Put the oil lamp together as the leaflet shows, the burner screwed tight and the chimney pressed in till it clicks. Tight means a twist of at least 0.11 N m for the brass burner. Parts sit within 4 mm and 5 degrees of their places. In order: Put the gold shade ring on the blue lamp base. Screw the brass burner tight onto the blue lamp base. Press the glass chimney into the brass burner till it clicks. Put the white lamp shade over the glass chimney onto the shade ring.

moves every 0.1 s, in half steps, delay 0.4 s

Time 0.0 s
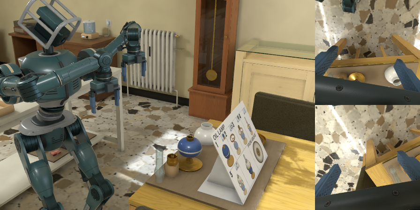C522 R446643595501600500573500569110e383608558 L472634670500600500573501568110e465588744

hold
B503501501
B509505505
B518511511
B528516516
B537521521
B543525525
B548528528
B552530530
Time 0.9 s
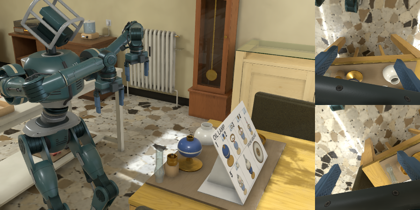C522 R455643595501600500571500571110e394608556 L479633671500600499571500570110e471588745

B556532532
B557533533
B557534533
B555533532
B551530530
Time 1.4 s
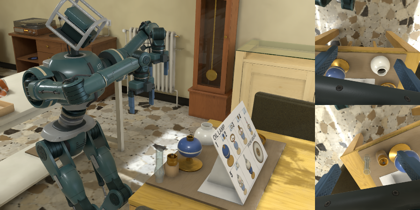C522 R489643596501600500564500577110e427608552 L505634674500600499564501577110e487588747

B546527528
B541524524
B535520520
B526515515
B517509510
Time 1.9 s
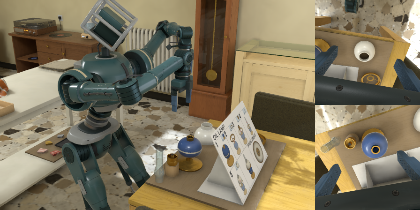C522 R534643603500600500553500585110e482608552 L539634683500600499553501585110e514588753

B508504505
hold
hold
hold
hold
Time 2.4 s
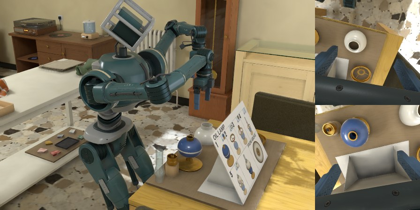C522 R551643608500600500548500588110e502608554 L552634687500600499549501587110e524588756

hold
L502500501
L506498500496494499500
L515494500492488500500
L524490503488480499500
